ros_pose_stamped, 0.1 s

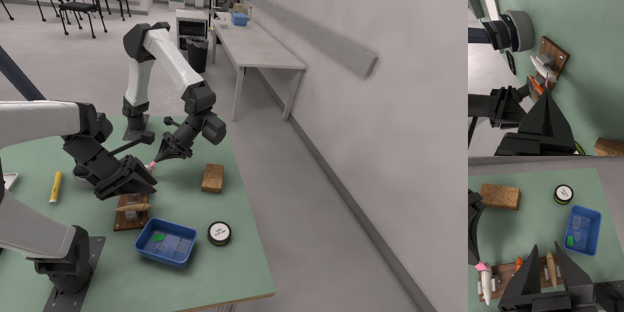R 206 -126 112, 58 -9 -81, 11 -98 19, 32. L 192 16 75, -60 -49 -63, 69 7 -72, 0. Camera 325 -536 567, 14 75 -64, 99 -9 11
right_pose: {position: {x: 0.2060, y: -0.1264, z: 0.1122}, orientation: {x: 0.948, y: 0.080, z: 0.299, w: 0.075}}
right_gripper: {position: 0.0317}
left_pose: {position: {x: 0.1918, y: 0.0163, z: 0.0745}, orientation: {x: -0.535, y: -0.725, z: 0.419, w: 0.106}}
left_gripper: {position: 0.0003}

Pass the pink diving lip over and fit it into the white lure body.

left_pose: {position: {x: 0.1912, y: 0.0166, z: 0.0751}, orientation: {x: -0.535, y: -0.726, z: 0.420, w: 0.104}}
left_gripper: {position: 0.0000}
